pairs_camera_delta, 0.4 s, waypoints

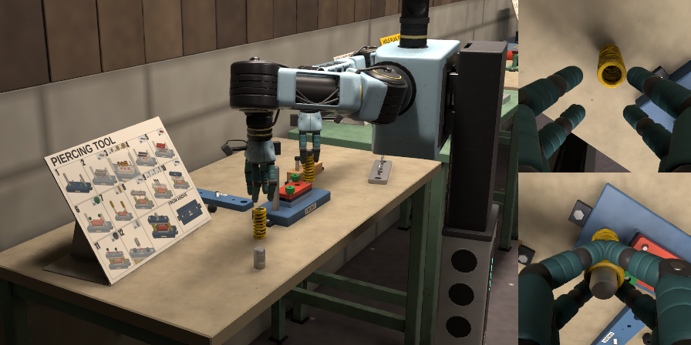R 139 -41 1924, 2 95 32, -3 32 -95, 0, tips 19 -3 128, 19 5 128, -19 12 130, -19 -13 131. L 3 48 1663, 1 95 30, -22 -29 93, 33, tips 18 25 131, 19 -25 131, -19 -25 131, -19 25 131. Base. Camera 665, -1 -95 -30

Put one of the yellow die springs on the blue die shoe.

R: position x=-2 y=+28 z=+10 grip=+20 thumb thumb_x=-1 thumb_y=-17 thumb_z=+3 index index_x=+0 index_y=+16 index_z=+3 middle middle_x=+0 middle_y=+8 middle_z=+1 ring ring_x=+0 ring_y=-7 ring_z=+0 | L: position x=-1 y=+0 z=+0 rotation rx=+0.0 ry=+0.0 rz=-0.1 grip=-1 thumb thumb_x=+0 thumb_y=-1 thumb_z=+0 index index_x=+0 index_y=+1 index_z=+0 middle middle_x=+0 middle_y=+0 middle_z=+0 ring ring_x=+0 ring_y=-1 ring_z=+0 | base forward=+0 left=+0 turn_left=+0.0
